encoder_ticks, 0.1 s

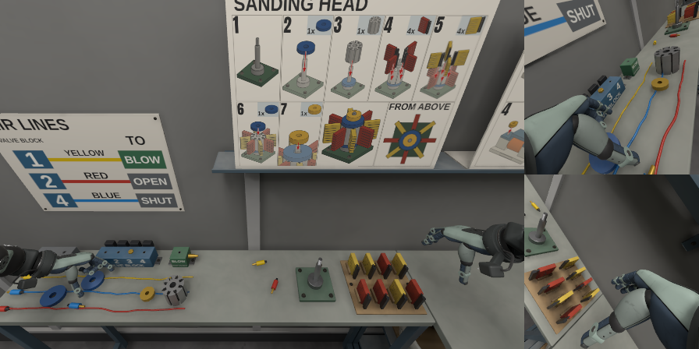R joints 165 25 -35 114 -19 -15 -44, 452 -408 203, -1 1 -100, 98 18 -1, 81, tips 13 -10 103, 18 89 104, 3 90 105, -11 90 102. L joints 95 62 51 49 29 -61 -95, 499 467 40, -20 -36 -91, -86 50 -1, 50, tips 13 4 105, 13 -82 105, 5 -37 62, -8 -34 55. Torso joints 682. Base. Head 0 35. Camera 142 1 653, 82 0 -57, 0 -100 0
3921,2329,1651,3344,1829,1878,1549,81,13,-10,103,18,89,104,3,90,105,-11,90,102,3124,2753,2624,2602,2373,1355,964,50,13,4,105,13,-82,105,5,-37,62,-8,-34,55,682,0,0,2048,2047,2445

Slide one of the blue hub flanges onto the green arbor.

3921,2329,1650,3344,1829,1878,1549,81,13,-10,103,18,89,104,3,90,105,-11,90,102,3033,2665,2618,2381,2294,1212,1008,50,13,3,105,13,-81,105,5,-37,62,-8,-34,55,682,0,0,2048,2046,2445
